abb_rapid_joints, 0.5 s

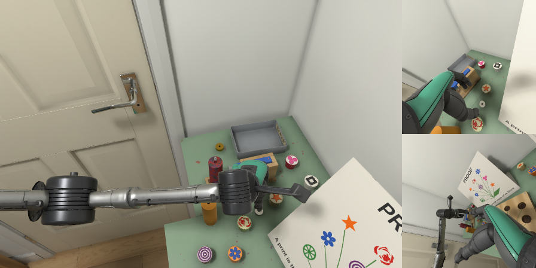R joints 2 22 -8 113 92 -50 42, 440 -46 241, -13 99 10, 95 15 -26, 96, tips 15 -12 123, 21 106 124, 4 106 125, -13 107 122, -28 104 102. L joints 43 13 -23 74 -12 -91 83, 631 259 118, 19 -7 -98, -40 -92 -1, 57, tips 15 -11 125, 23 -83 125, 6 -83 125, -10 -40 63, -21 -39 57. Torso joints 317. Base. Camera 473 -11 691, 7 65 -76, 98 -19 -7
T_ROB_R: MoveAbsJ [1.6,22.5,-7.6,112.9,91.9,-50.1,41.9], vmax, fine, tool0;
T_ROB_R: g_MoveTo 96.0;
T_ROB_R: Set_thumb [14.9,-12.0,123.1];
T_ROB_R: Set_index [21.1,105.6,124.2];
T_ROB_R: Set_middle [3.9,106.3,125.3];
T_ROB_R: Set_ring [-12.6,106.7,121.6];
T_ROB_R: Set_little [-28.1,104.4,102.2];
T_ROB_L: MoveAbsJ [42.8,12.5,-22.9,73.8,-11.7,-91.3,82.7], vmax, fine, tool0;
T_ROB_L: g_MoveTo 57.1;
T_ROB_L: Set_thumb [14.6,-11.1,124.7];
T_ROB_L: Set_index [23.4,-83.1,125.4];
T_ROB_L: Set_middle [6.3,-83.3,125.0];
T_ROB_L: Set_ring [-9.9,-40.4,63.4];
T_ROB_L: Set_little [-21.1,-38.8,57.0];
Set_torso [317.5];
Set_base [0.0,0.0,0.0];

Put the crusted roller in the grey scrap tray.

T_ROB_R: MoveAbsJ [1.6,22.5,-7.5,112.8,92.0,-50.1,41.8], vmax, fine, tool0;
T_ROB_L: MoveAbsJ [16.7,24.3,-5.2,109.3,-3.7,-83.7,84.0], vmax, fine, tool0;
T_ROB_L: g_MoveTo 57.3;
T_ROB_L: Set_thumb [14.6,-10.8,124.7];
T_ROB_L: Set_index [23.3,-83.4,125.4];
T_ROB_L: Set_middle [6.3,-83.6,125.0];
T_ROB_L: Set_ring [-9.9,-40.4,66.2];
T_ROB_L: Set_little [-20.9,-38.4,59.0];
Set_base [-0.1,-0.2,0.0];
